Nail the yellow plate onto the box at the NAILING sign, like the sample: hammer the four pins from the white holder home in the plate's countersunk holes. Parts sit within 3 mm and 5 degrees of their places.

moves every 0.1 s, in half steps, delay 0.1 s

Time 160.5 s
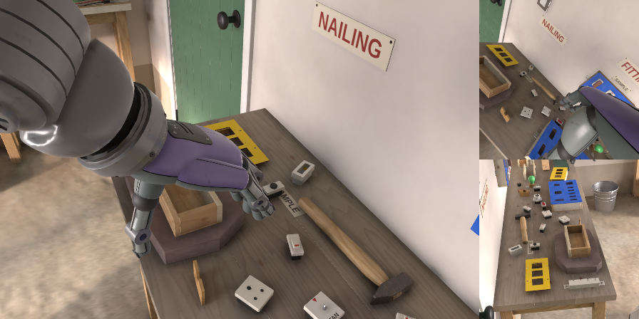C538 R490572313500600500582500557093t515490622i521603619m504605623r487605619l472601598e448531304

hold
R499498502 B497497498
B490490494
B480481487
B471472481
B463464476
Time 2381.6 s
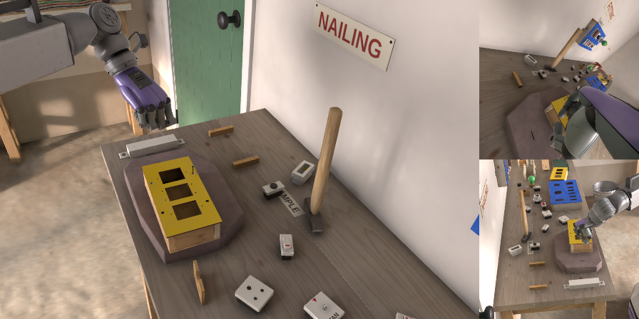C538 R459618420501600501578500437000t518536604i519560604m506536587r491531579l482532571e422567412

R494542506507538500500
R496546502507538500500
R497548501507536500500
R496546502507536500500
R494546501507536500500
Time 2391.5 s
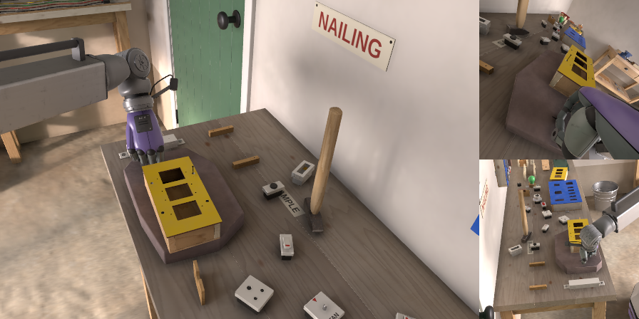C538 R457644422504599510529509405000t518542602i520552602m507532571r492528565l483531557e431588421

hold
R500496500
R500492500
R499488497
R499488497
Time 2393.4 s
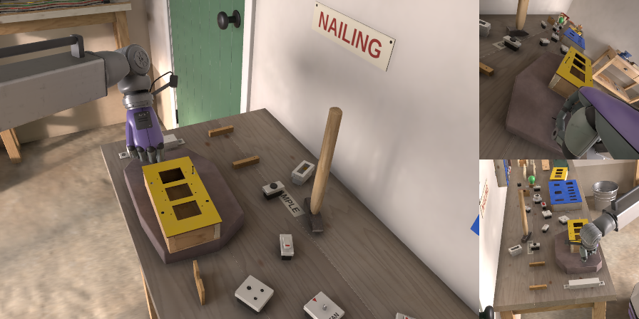C538 R457642422504599510529509405000t517543603i520552603m507533570r492529564l483531556e431586421

Ri501497497m500500506r499501503l500500505
Rm500501505r500501503l501501505
Rl501500502
Rl501500502
Rm500500501l501499501
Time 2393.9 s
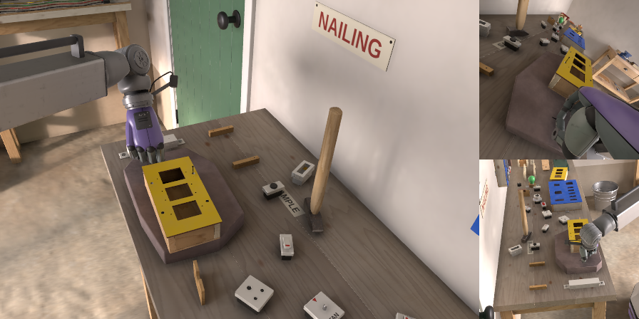C538 R457642422504599510529509405000t517543602i520552602m507533576r492530569l483531560e431586421

hold
Rl501499502
hold
hold
hold
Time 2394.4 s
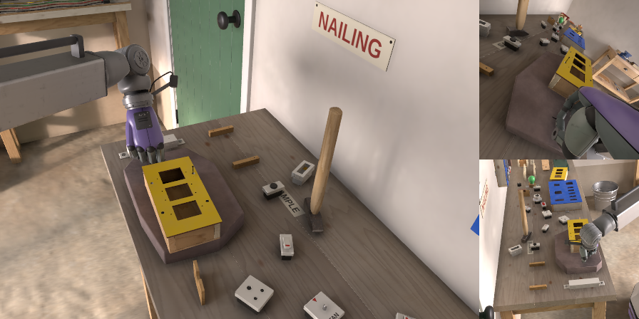C538 R457642422504599510529509405000t517543602i520552602m507533577r492530570l483529562e431586421

hold
hold
Rt500499500i500497498m499503509r499501508l499503509
Rt501503498i501495496m500502506r499500504l499502506
Rt501505497i501493495m500500499r500500498l500501500
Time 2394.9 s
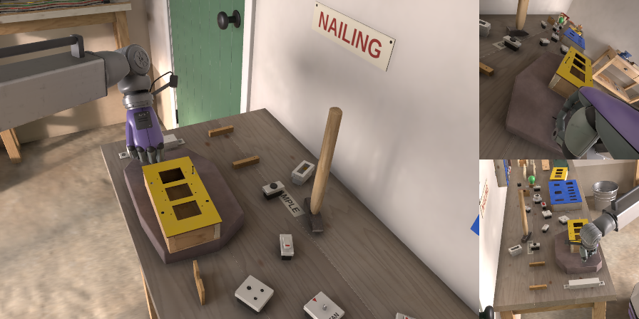C538 R457642422504599510529509405000t517542602i520552602m506534581r492530574l483530566e431586421

Rm500498496r500499496l502500496
Rm500499496r500499496l502500496
Rm500499496r500499496l501500496
Rt500506497m500499496r500499496
Rm500499496r500499496l501500497
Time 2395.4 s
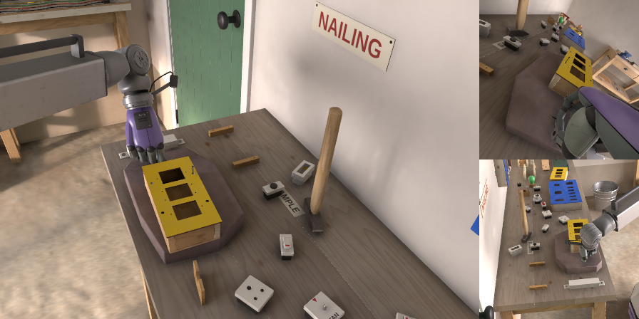C538 R457642422504599510529509405000t518542602i521551602m507533577r492529570l483531561e431586421

Rm500499496r500499496l501500497
hold
Ri500493495m500500496r500500496
hold
hold
hold
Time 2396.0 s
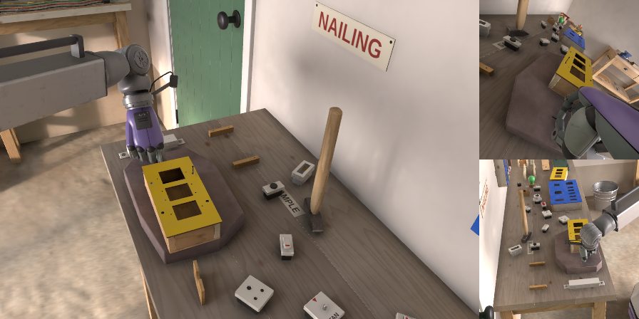C538 R457642422504599510529509405000t518542603i521551602m507532570r492528565l483531557e431586421

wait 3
R499484497
R498468499
R499444502500498500500
R499432502500494500500
R501438498497480501500
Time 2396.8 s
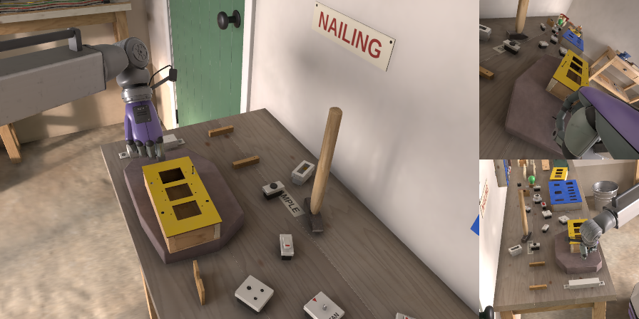C538 R457637422504599510529509405000t518542603i521551602m507532570r492528565l483531557e431581421

R502454497496468499500
R502468497494462498500
R501474496494460498500
R501476496493458500500
R502478494494458501500
